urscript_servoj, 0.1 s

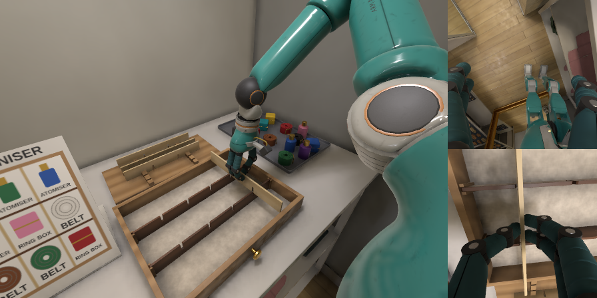R joints 57 138 -92 137 100 -42 -24, 162 -480 922, 8 5 -100, 85 52 9, 0, tips 0 -8 145, 12 8 146, -12 7 146. L joints 100 64 -78 98 -75 90 -35, 466 201 1055, 0 0 -100, 0 -100 0, 126, tips 0 75 145, 12 -74 147, -12 -74 147. Torso joints 486. Base. Camera 278 -55 1323, -12 -80 -58, -99 17 -2
servoj([0.9941, 2.4003, -1.5972, 2.3946, 1.7464, -0.7255, -0.4191]) # right
rq_move(255) # right
set_thumb([0.000, -0.008, 0.145]) # right
set_index([0.012, 0.008, 0.146]) # right
set_middle([-0.012, 0.007, 0.146]) # right
servoj([1.7518, 1.1232, -1.3690, 1.7141, -1.3168, 1.5665, -0.6078]) # left
rq_move(0) # left
set_thumb([0.000, 0.075, 0.145]) # left
set_index([0.012, -0.074, 0.147]) # left
set_middle([-0.012, -0.074, 0.147]) # left
set_torso([0.486])
set_base([0.000, 0.000, 0.0000])

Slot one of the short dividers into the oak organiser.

servoj([0.9857, 2.3884, -1.6057, 2.3937, 1.7268, -0.7089, -0.4048]) # right
rq_move(254) # right
set_thumb([0.000, 0.015, 0.132]) # right
set_index([0.012, -0.010, 0.137]) # right
set_middle([-0.012, -0.010, 0.137]) # right
set_base([0.000, 0.000, 0.0001])
